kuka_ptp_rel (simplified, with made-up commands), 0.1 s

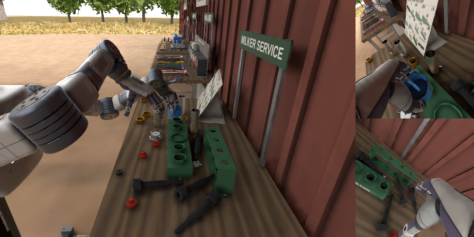R joints 114 6 -82 91 -103 97 -96, 509 91 329, 0 0 -100, 100 0 0, 96, tips 15 -12 123, 21 106 124, 4 106 125, -13 107 122, -28 104 102. L joints 54 44 -23 91 18 -110 81, 626 458 188, 25 -7 -97, -26 -96 0, 66, tips 15 -9 125, 21 -89 126, 3 -90 125, -12 -84 122, -28 -86 109. Torso joints 586. Base. Camera 594 -609 641, 4 90 -43, 100 -4 1

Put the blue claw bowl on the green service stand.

L: PTP_REL {A1 -0.54, A2 -2.15, A3 -1.24, A4 0.28, A5 -1.55, A6 -0.40, A7 1.78}
L: GRIP(50.8)
